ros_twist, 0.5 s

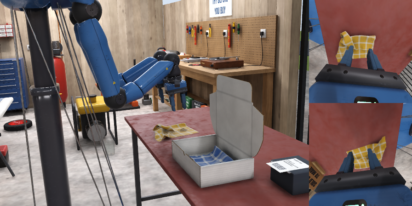R 475 -106 161, 12 0 -99, -99 2 -12, 43. L 478 83 162, 12 0 -99, 99 -2 12, 43. Base. Camera -19 -1519 527, 25 94 -22, 96 -27 -5

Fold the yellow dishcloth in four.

right_twist: {linear: {x: -0.017, y: 0.005, z: -0.020}, angular: {x: 0.06, y: 0.03, z: -0.60}}
right_gripper: {position: 0.043}
left_twist: {linear: {x: 0.016, y: -0.024, z: -0.021}, angular: {x: 0.01, y: 0.02, z: 0.04}}
left_gripper: {position: 0.043}
cmd_vel: {linear: {x: 0.000, y: 0.000}, angular: {z: 0.000}}
